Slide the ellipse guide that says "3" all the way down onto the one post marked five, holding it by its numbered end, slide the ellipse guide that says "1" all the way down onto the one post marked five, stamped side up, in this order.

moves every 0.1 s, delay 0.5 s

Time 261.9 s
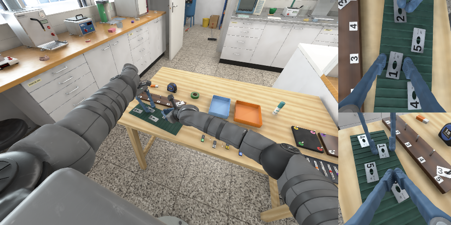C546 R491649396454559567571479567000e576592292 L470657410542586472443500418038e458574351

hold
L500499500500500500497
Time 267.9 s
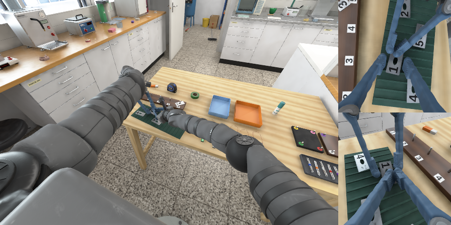C546 R477655406450549572572478565000e551588296 L471657406545585473449500414038e466571350

L500500501500500499484
hold
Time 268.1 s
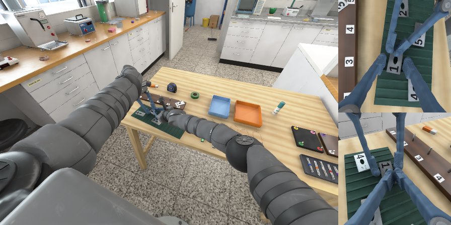C546 R477655406450549572572478565000e551588296 L471657407544585470445499417038e462573351

hold
hold
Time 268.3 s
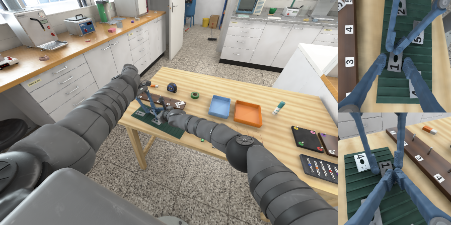C546 R477655406450549572572478565000e551588296 L470656407542585468442498419038e458574351

hold
hold
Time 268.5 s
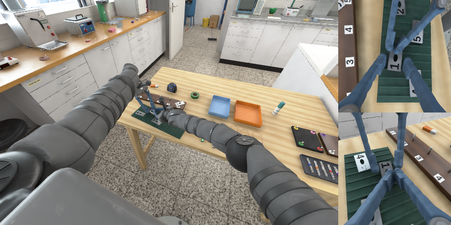C546 R477655406450549572572478565000e551588296 L470656408541585467441497419038e457574351

hold
hold
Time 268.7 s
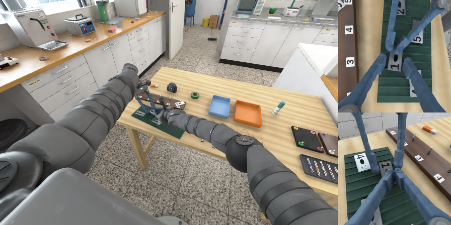C546 R477655406450549572572478565000e551588296 L470656408542585467441498419038e456574351

L500500500500500500490
R500503498
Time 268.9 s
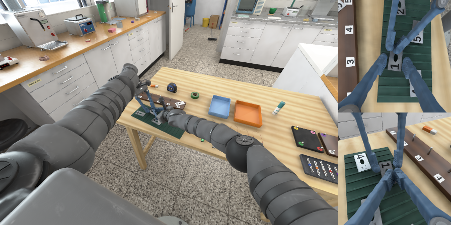C546 R477655406450549572572478565000e551588296 L470656408542585467441498419029e456575351

R504497493
R511489487 L500499500
R525482477 L502492501500499499500
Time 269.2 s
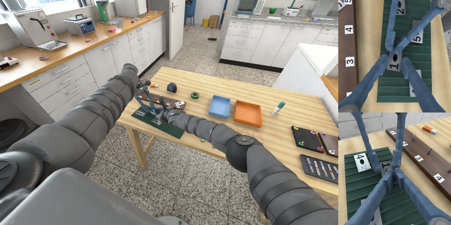C546 R477655406450549572572478565000e551588296 L470656408542585467441498419029e456575351

R537476470 L505484502499497497500
R546478463 L512479504497493493500
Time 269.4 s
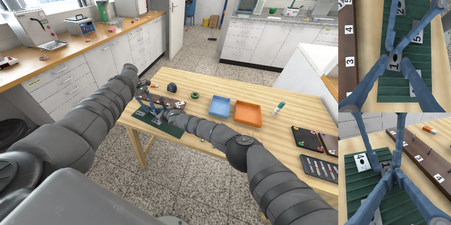C546 R477655406450549572572478565000e551588296 L470656408542585467441498419029e456574351

R549480460e577508475 L517478506495489490500
R549483459e570505472 L522480508494484488500
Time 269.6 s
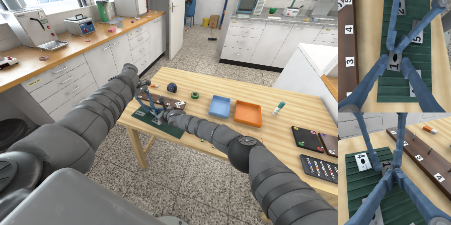C546 R477655405450549572572478565000e552589296 L470656407542585467441498419029e457574351

R546485461500499501538e562502472 L525482509495481488500
R537488468 L526488508497479490500
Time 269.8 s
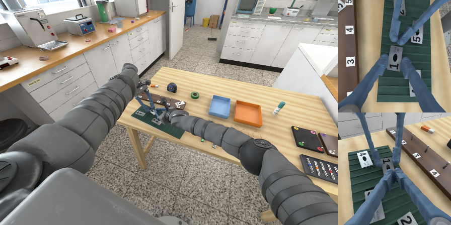C546 R481652401451550572573478565000e561591295 L470655408543584467442498419029e457574351

R527492477 L525493507498477493500
R515495487 L524497507499476496500
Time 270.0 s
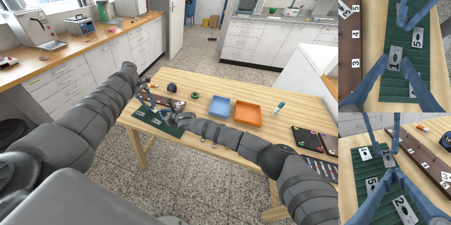C546 R489648395451549572573478565000e575593292 L472651408547582468445499416029e457572351

R507498494 L523499507499476499500
L523500507500477501500
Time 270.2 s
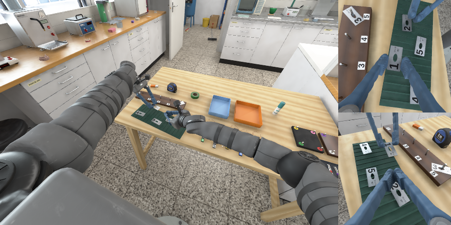C546 R498645388451549572573477565000e587595287 L476648410556577470454499411029e455571352

L522500507500476501500
L522501506500476501500
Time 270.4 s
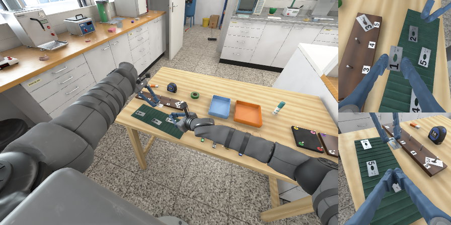C546 R504643382451549572573478565000e597595283 L481646411564573476465500406029e458568352

L522501507500476500500
L522501507500477500500
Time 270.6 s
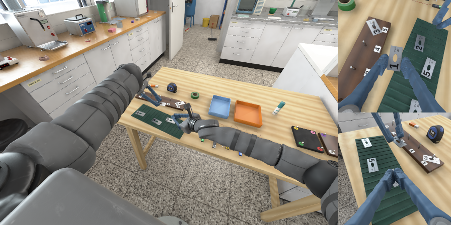C546 R506642380450549572573478565000e601594280 L485645412568571485479500402029e465565351

L520501506500478500500
L516501505500482500500e528490485
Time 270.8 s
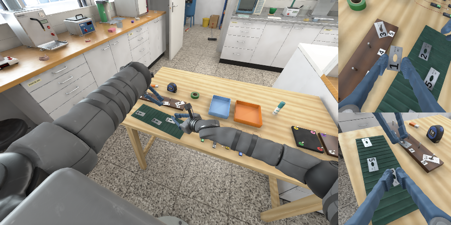C546 R507642380450549572572478565018e602594280 L489645413569572495493500400029e472562349

L512501503500486500500
hold
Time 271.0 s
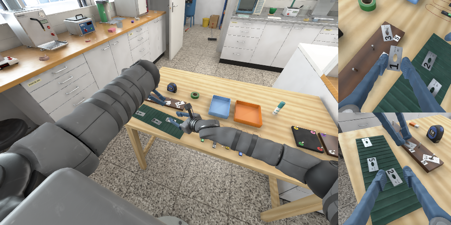C546 R507642380450549572572478565038e602594280 L493645415569572505507500400029e480559347

hold
hold
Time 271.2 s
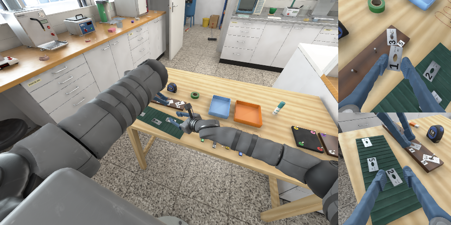C546 R506642380450549572572478565038e601594280 L496646416568572514521500402029e486557344

hold
L511500504500499500500
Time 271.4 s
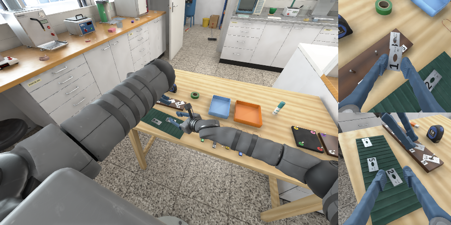C546 R506642380450549572572478565038e601594280 L499646417566572522532500405029e492556341

L522501508
L532502511500499500500
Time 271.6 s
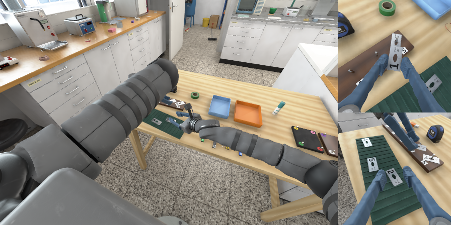C546 R506642380450549572572478565038e601594280 L500646417565572525536500407029e494555340

L535502513500498500500
L530503511
L524504508
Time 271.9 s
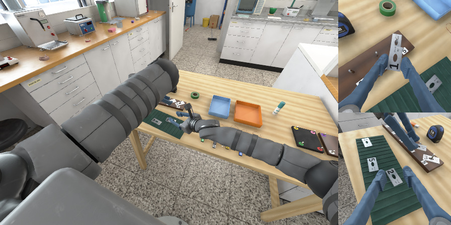C546 R506642380450549572572478565038e601594280 L500646417565572525536500407029e494555340

L514506504501499499500
L506506503
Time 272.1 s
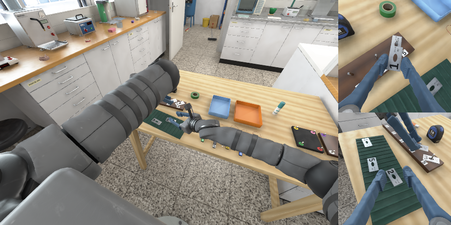C546 R507642380450549572572478565038e602594280 L503646418565572525536499407029e495555339

L501507501
L500508500500500500500
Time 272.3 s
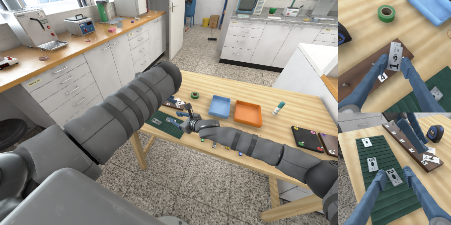C546 R507642380450549572572478565038e601594280 L509646420565572525537499407029e497557338

L500510500499500503500
L500511500498500506500
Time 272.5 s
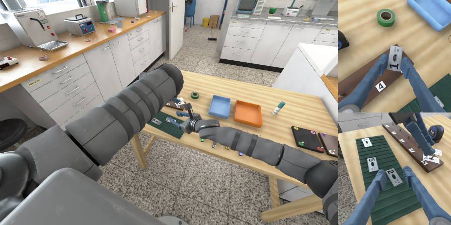C546 R506642380450549572572478565038e601594280 L514647422564572526538499407029e498558337

L500511501497500508500
L500509500497500508500
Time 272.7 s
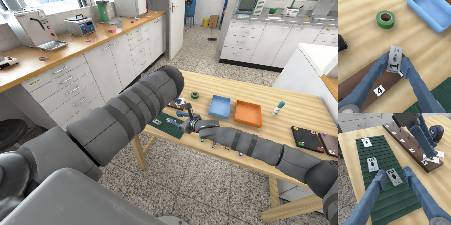C546 R506642380450549572572478565038e601594280 L515648422565571526538499408029e498559337

L500507500
hold
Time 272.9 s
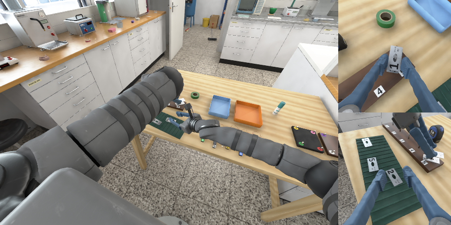C546 R506642380450549572572478565038e601594280 L515649422565571527538500408029e498560337

hold
hold
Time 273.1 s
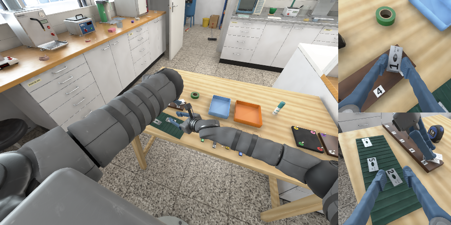C546 R507642380450549572572478565038e602594280 L515651422563573526538500408029e498561337

hold
L500500500500500500510
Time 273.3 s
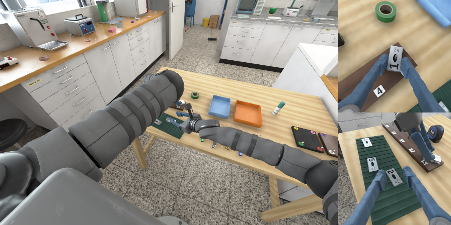C546 R507642380450549572572478565038e602594280 L515653422559577524538500408029e498562337

hold
hold
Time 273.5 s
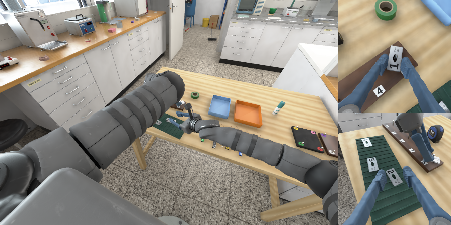C546 R507642380450549572572478565038e601594280 L515654422558578524538500408029e499563337

hold
L500495500
L500486500
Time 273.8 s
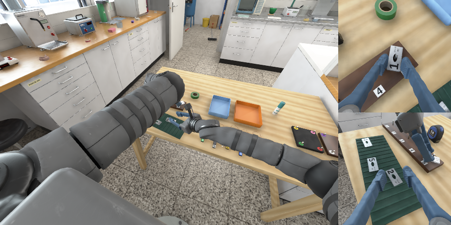C546 R506642380450549572572478565038e602594280 L515654422558578524538500408029e499563336

L497473498
L491463496
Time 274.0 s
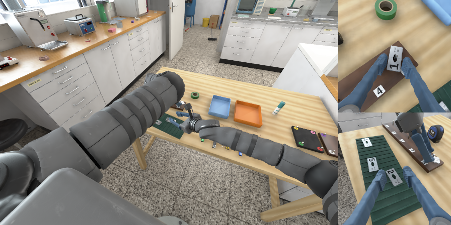C546 R506642380450549572572478565038e601594280 L515654422558578524538500408039e499563336

L480458492
L467461487
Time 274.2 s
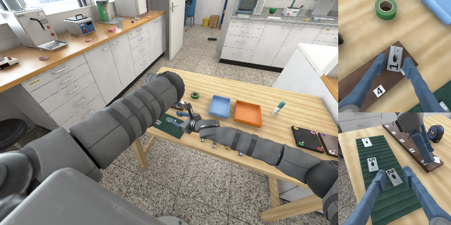C546 R506642380450549572572478565038e601594280 L515654422558578524538500408039e499563336

L460466484
L458470483
